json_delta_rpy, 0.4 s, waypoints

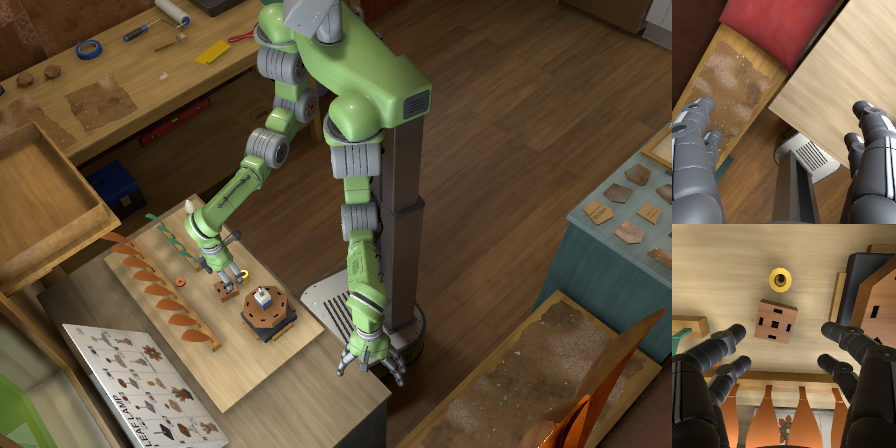R 453 53 125, 0 -2 -100, -30 95 -2, 72, tips 18 -44 147, 18 44 146, -18 43 147, -18 -44 147. L 236 535 189, 9 18 -98, 77 -64 -5, 126, tips 18 74 147, 18 -74 147, -18 -74 147, -18 74 147. Base. Camera 502 1039 1540, -23 -56 -80, -88 46 -6

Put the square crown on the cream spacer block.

{"right": {"position": {"x": 8.2, "y": -14.6, "z": -76.1}, "rotation": {"roll": 1.3, "pitch": 0.2, "yaw": -15.1}, "thumb": {"thumb_x": 0.0, "thumb_y": -0.2, "thumb_z": 0.0}, "index": {"index_x": 0.0, "index_y": 0.3, "index_z": 0.0}, "middle": {"middle_x": 0.0, "middle_y": 0.3, "middle_z": 0.0}, "ring": {"ring_x": 0.0, "ring_y": 0.2, "ring_z": -0.1}}, "left": {"position": {"x": 0.2, "y": -0.1, "z": 0.0}}}
